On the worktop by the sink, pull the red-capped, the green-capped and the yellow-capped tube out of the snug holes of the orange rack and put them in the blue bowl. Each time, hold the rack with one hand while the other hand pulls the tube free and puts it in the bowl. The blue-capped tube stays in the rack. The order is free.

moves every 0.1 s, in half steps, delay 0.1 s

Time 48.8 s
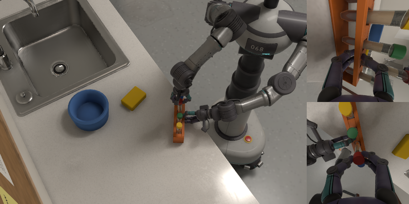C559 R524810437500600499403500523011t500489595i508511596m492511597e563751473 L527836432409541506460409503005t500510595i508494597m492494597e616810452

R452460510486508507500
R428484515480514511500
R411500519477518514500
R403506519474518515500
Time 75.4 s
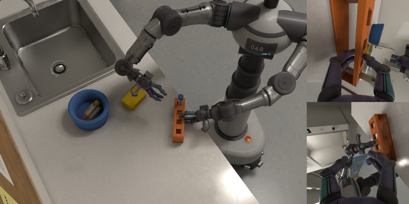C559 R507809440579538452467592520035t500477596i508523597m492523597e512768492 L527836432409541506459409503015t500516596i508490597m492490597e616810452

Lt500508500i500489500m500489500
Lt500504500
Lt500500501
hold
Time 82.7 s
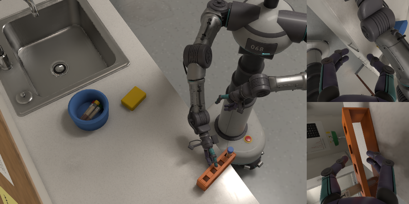C559 R553836385530539413487592537032t500477596i508521597m492521597e539783465 L561812432439579505422439513032t500522596i508479597m492479597e642774440

R492498525e501476503
R490496539e499464506
R483488554e501452509
R481480559e505444513
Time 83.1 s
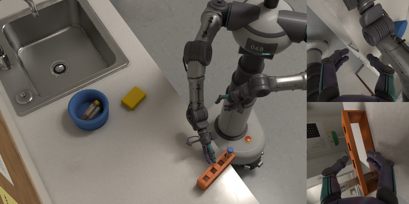C559 R551836391530539413487592537032t500478596i508521597m492521597e539776466 L561812432439579505422439513032t500522596i508479597m492479597e642774440

R482476553e508450512
R485480539e509464508
R493488521e507480505
Re502494501
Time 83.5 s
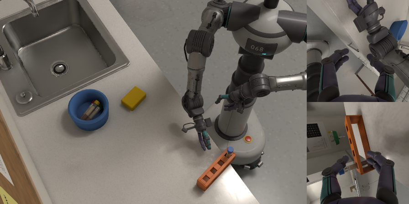C559 R547832401530539413487592536032t500478596i508521597m492521597e540768468 L561812432439579505422439513032t500522596i508479597m492479597e642774440

hold
R500500500
hold
hold
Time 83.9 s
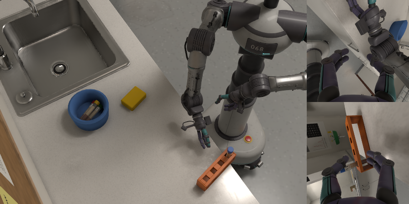C559 R547831402530539413487592537032t500478596i508521597m492521597e540767468 L561812432439579505422439513032t500522596i508479597m492479597e642774440

hold
hold
hold
hold
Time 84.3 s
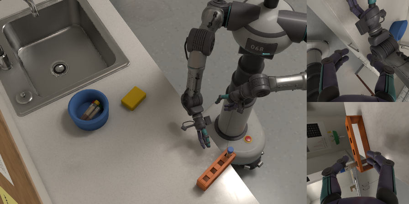C559 R547831402530539413487592537032t500478596i508521597m492521597e540767468 L561812432439579505422439513032t500522596i508479597m492479597e642774440

hold
hold
hold
hold
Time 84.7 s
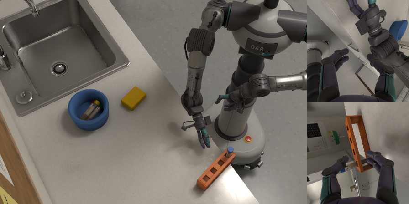C559 R547831402530539413487592537032t500478596i508521597m492521597e540767468 L561812432439579505422439513032t500522596i508479597m492479597e642774440

done
